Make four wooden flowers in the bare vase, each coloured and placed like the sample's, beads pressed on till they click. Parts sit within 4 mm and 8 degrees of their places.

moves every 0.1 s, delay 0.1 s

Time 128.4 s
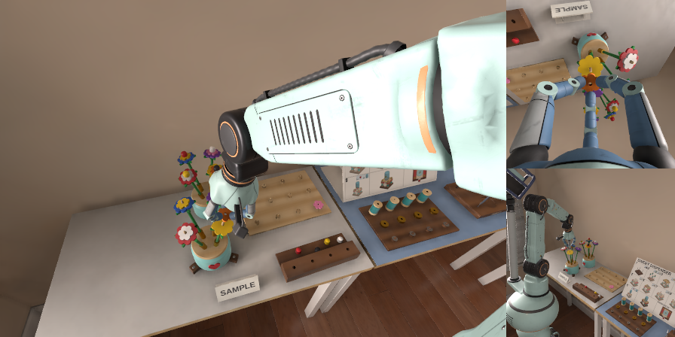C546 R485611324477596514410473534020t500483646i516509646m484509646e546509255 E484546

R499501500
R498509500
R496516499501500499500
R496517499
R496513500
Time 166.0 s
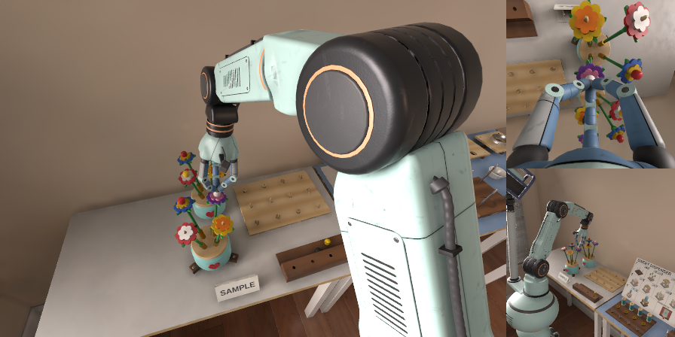C546 R477618348487597478405495530003t500491646i509505647m492504647e525525292 E484546

R500506498t500504500i496497500m504498500
R499508498t500502499i497498498m504497498
R499509498t500508496i490494494m511493493
R498510498t500517490i479488485m521487484
Rt500525483i470483474m530482473
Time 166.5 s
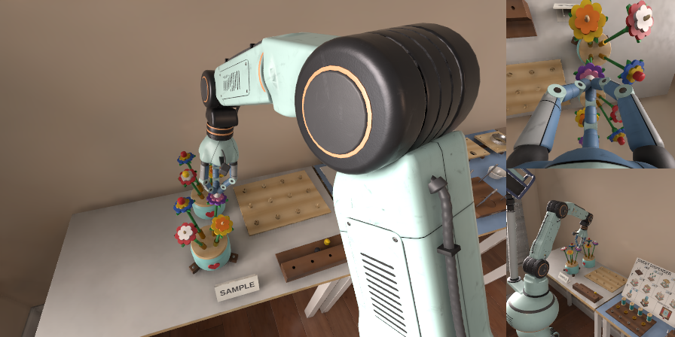C546 R476619348487597478405494530001t500491647i508504647m493504647e524525292 E484546

Rm531482473
hold
R499507498i470483475m530483474
R499502499t500517489i478488483m522487482
R500497501t500502496i494497494m505497494
R500496501t500491500i507504499m492505499
R501497500t500488501i510506501m488507500
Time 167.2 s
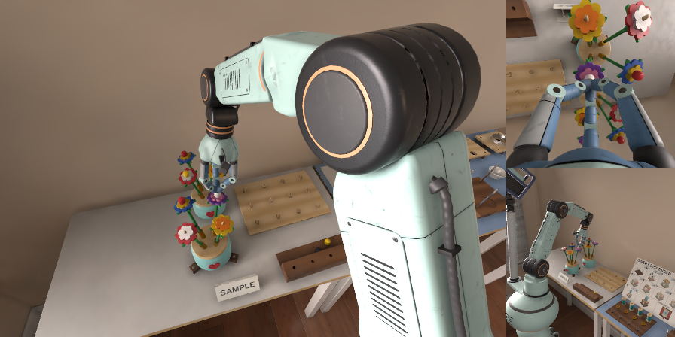C546 R477618348487597478405495530000t500491645i507504645m493503645e525525292 E484546

Rm490506502
R500501500
R499504499
R499507498
R499508498
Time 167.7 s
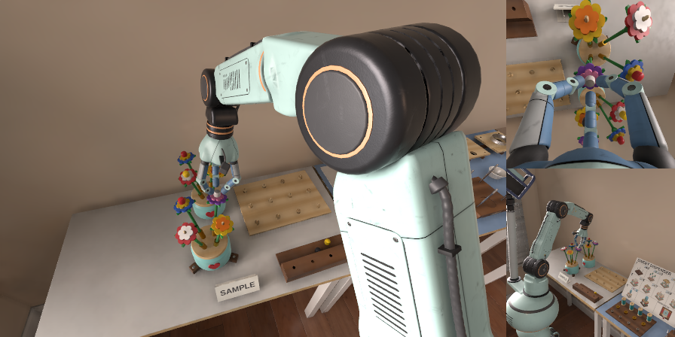C546 R477619347487597478405495530021t500481647i516509647m484509647e525525292 E484546

R498509498
hold
R500502499
hold
hold
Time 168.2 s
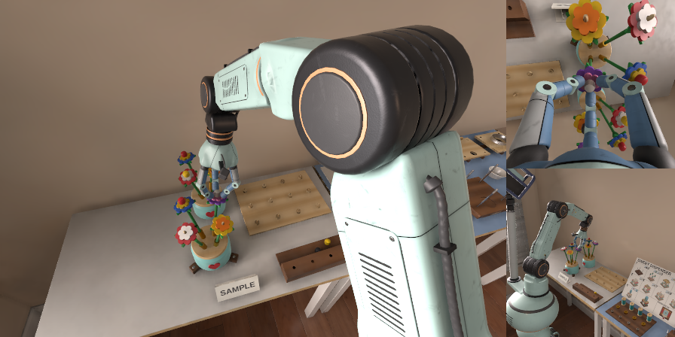C546 R476622347487597477405495530021t500481647i516509647m484509647e524526292 E484546

Rt500505500i496498500m505497500
R499499500
Rt500505500i495498500
Rt500501499i499499499m503498499
R501498500t500504498i495497497m506497497
R501496501t500507496i491494494m510494494
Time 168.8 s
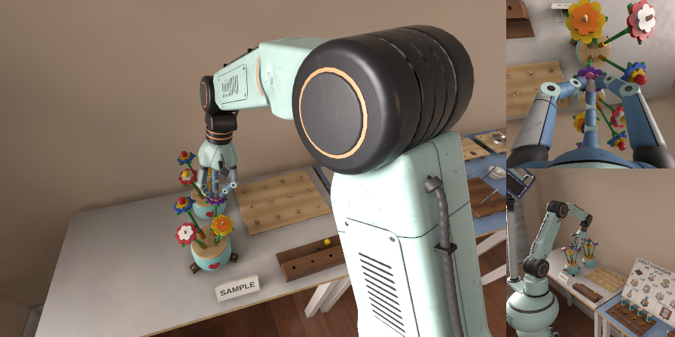C546 R476622347487597478405495530015t500484647i514508647m487508648e524526292 E484546

Rt500509496i488493494m512493493
hold
Rm510494494
hold
Ri490494494
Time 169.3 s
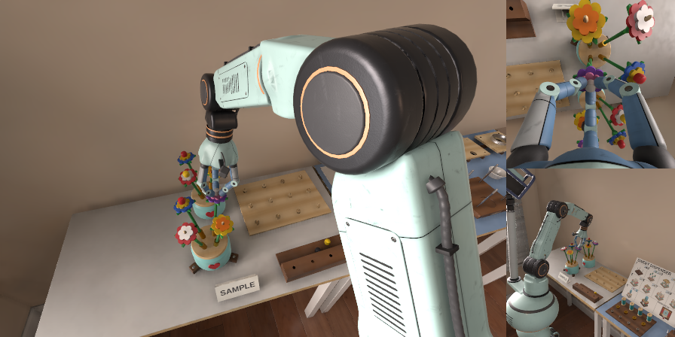C546 R476621347487597478405495530013t500485646i513507646m488507646e524526292 E484546

Rt500506497i492495496m508496496
R500503500t500502499i497498499m503499499
R500505499t500499500i501501500m499501500
Rt500497500i503502500m497502500
Rt500495500i504503500m496502500
R500499500t500487500i511506500m488507500
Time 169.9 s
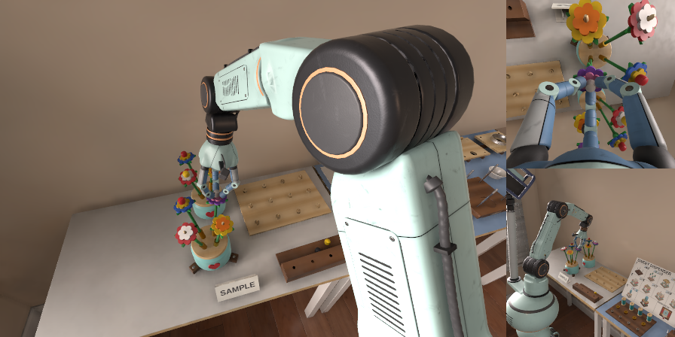C546 R476622347487597477405495530016t500483646i514508647m487508647e524526292 E484546

R501497501t500490500i509505500m490506500
R505489503
R513484504
R530494502500499499500
R545508498500498498500
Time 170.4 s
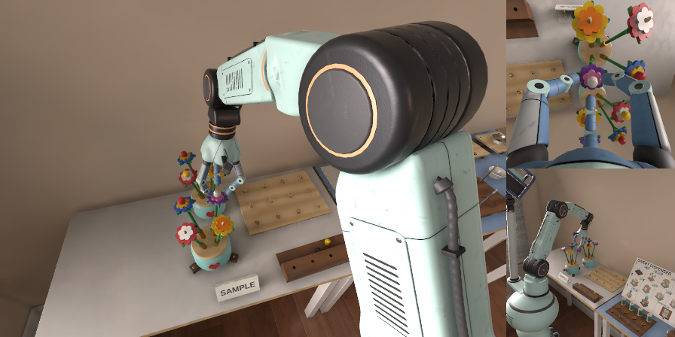C546 R481618348487597478405494530039t500472646i524514646m476514646e528524291 E484546

R551517496501498497500
R550521495501498497500
R549524495501498496500
R548525495501498496500
R547527494501498496500
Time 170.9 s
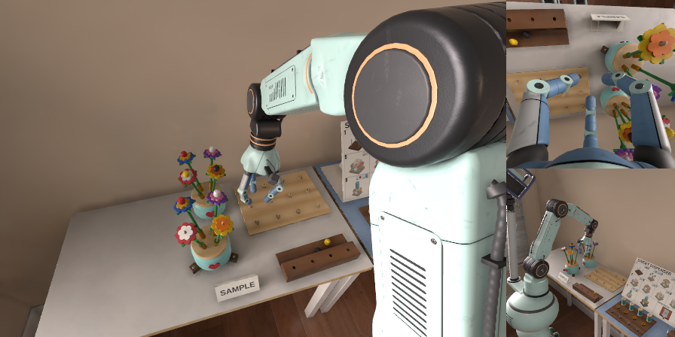C546 R508628346493597479404499527040t500472646i524514646m476514647e536521289 E484546

R546529493501497495500
R544529493501497495500
R544531493501498496500
R543533493501498496500
R540535493501498496500
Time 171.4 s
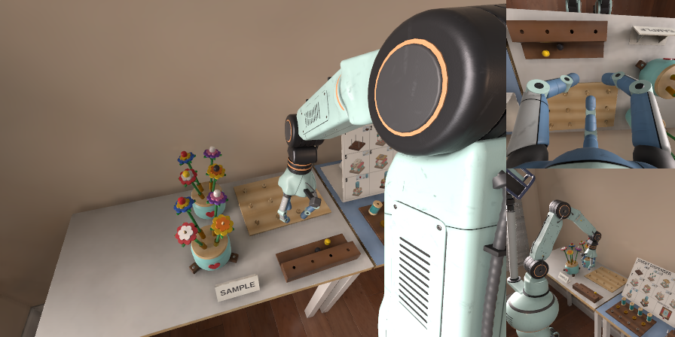C546 R533645342500598480403505522040t500472646i524514646m476514647e541523294 E484546

R537539492500498496500
R531540492500498497500
R521537492501498497500
R511530493
R503517496
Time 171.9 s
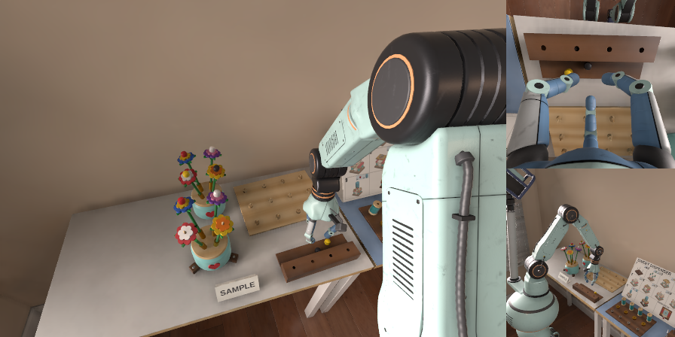C546 R549665337506598480402510519040t500472646i524514646m476514647e545531304 E484546

hold
hold
hold
R501507499500502500500t500504500i496498500m504498500
R502514497500503500500
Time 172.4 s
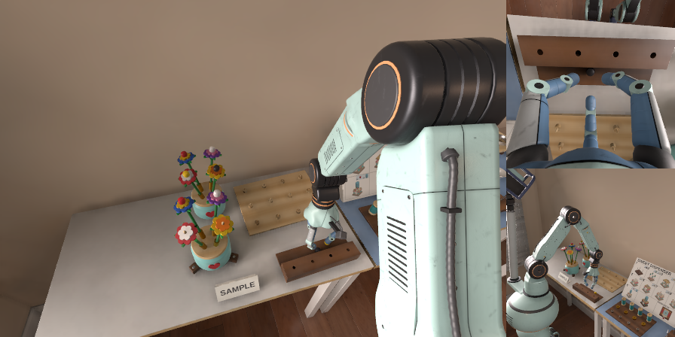C546 R550668337507598481402510519040t500472646i524514646m476514647e545531305 E484546

R502517496t500504500i496498500m504498500
R501517496t500504500i496498500m504497500
R500514497t500504500i496498500m504497500
R500510498t500504500i496497500m504497500
R501505499t500504500i497497500m504498500
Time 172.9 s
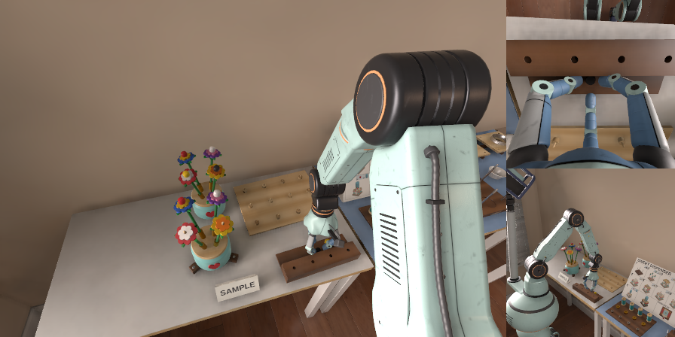C546 R550676335506598480403510522027t500478646i518511646m481511647e545536310 E484546

Rt500504500i496497500m504498500
Rt500504500i496497500m504498500
Rt500504500i496497500m504498500
Rt500499500i501500500m504498500
Rt500499500m504498500
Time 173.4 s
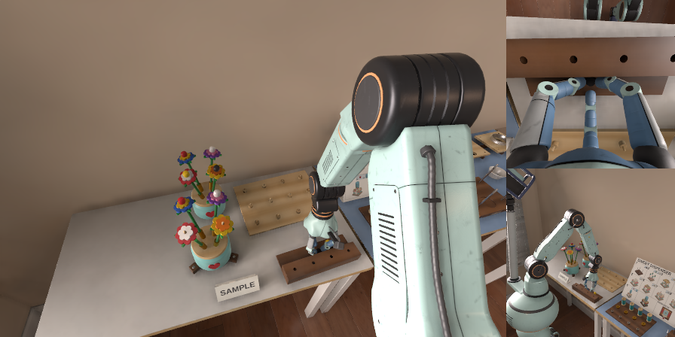C546 R551677335506598480403510522016t500483647i514508647m486508647e545537311 E484546

Rt500502499i497498498m502499499
Rt500507498i492495497m505497497
Rt500510496i488493494m508495494
Rt500509496i488492494m508495495
R499501503i490491494
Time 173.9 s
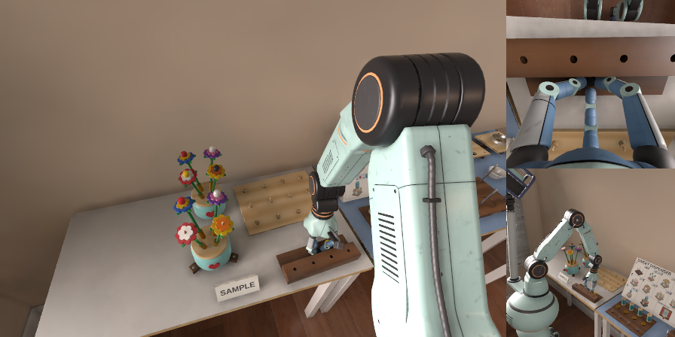C546 R551677335506598480403510522008t500485646i511509646m494503643e545537311 E484546

R498501506t500508496i492490495m503499499
R497500508t500508497i494491496m501500500
R497501507t500509496i493490495m502499499
R499501505t500507497i494491496m501500500
Ri495491496m500501500
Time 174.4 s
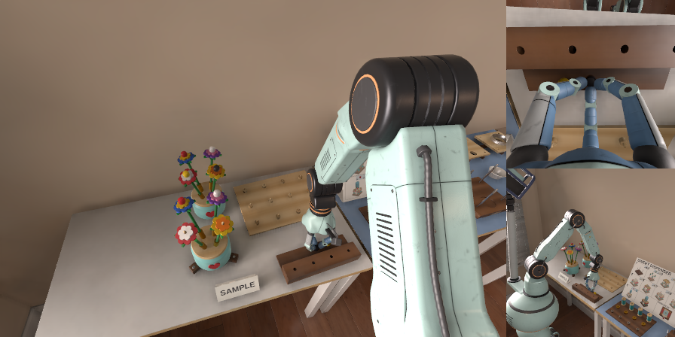C546 R549677338506598480403510522007t500485646i510509646m495503643e545538312 E484546

Ri494490496
Rt500508496i493489495m502499499
Rt500507497i494493496
R500500500t500502499i498497499m501500500
R500499500t500499500i501501500m499501500
Rt500497500i503502500m497502500
R500499499t500495500i505502500m495503501
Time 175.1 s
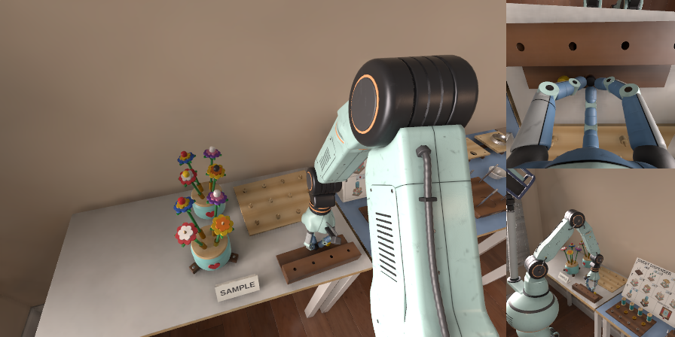C546 R549677338506598480403510522009t500483647i512510647m495503643e545538312 E484546

R500498498503500501500t500492500i508503500m489506503
R501496498506500502500t500495500i507502500m489506503
R501493495512500504500m490505502
R501490493516500505500i502500500m494503501
R502492495511500503500
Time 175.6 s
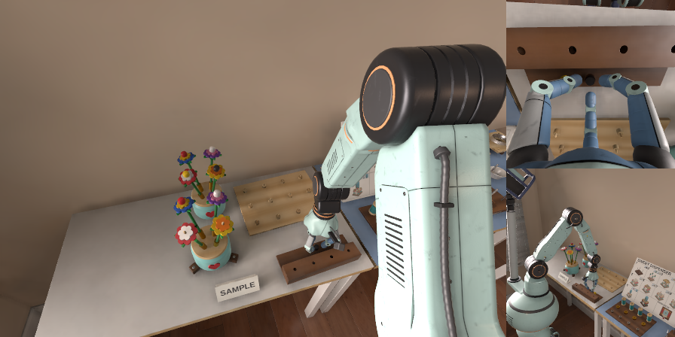C546 R550675337502600494403503523028t500477646i520512646m483510646e546534308 E484546

Rm498501501
hold
hold
R500506499t500505500i496497500m504498500
R500512498500499501500
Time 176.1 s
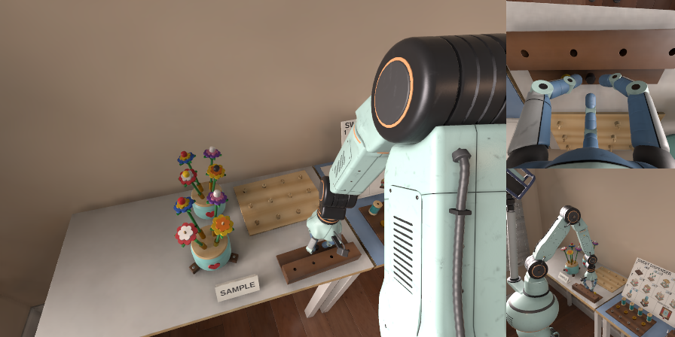C546 R550674336500600500403500523030t500477646i520512646m480511647e547530304 E484546

R500512499t500505500
R501508500500499500500t500505500i496498500m504498500
R500504500t500505500i496498500m504498500
Rt500505500i496498500m504498500
Rt500505500i496497500m504497500
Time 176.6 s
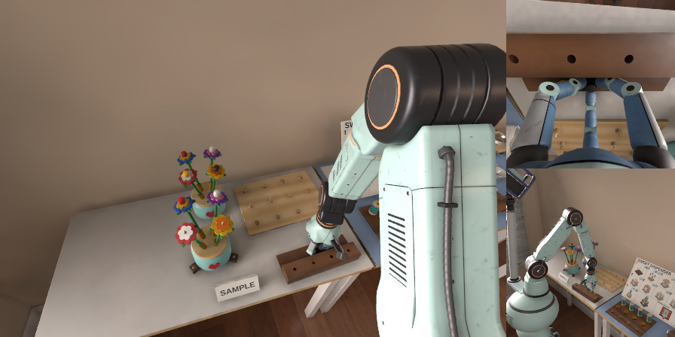C546 R550678336500600500402500521016t500485647i514508647m486508647e547533308 E484546

Rt500502499i497498499m503498499
Rt500505497i493496496m507496496
R500500500t500508495i489494493m511494493
R500491500
R500481500
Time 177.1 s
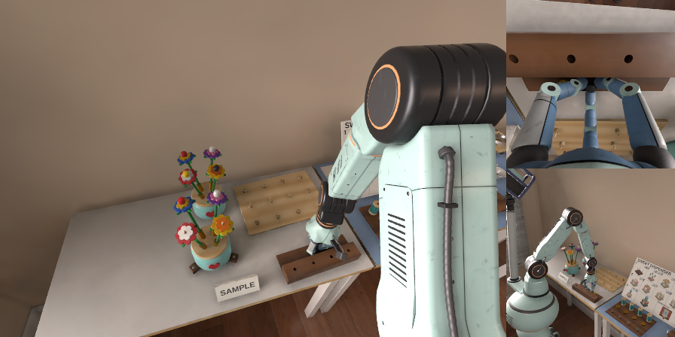C546 R550678336500600500402500521013t500486646i513508646m487507646e547533307 E484546

R496472498
R490466497500501501500
R480461496501501502500
R472460494502501503500
R467461493502501504500
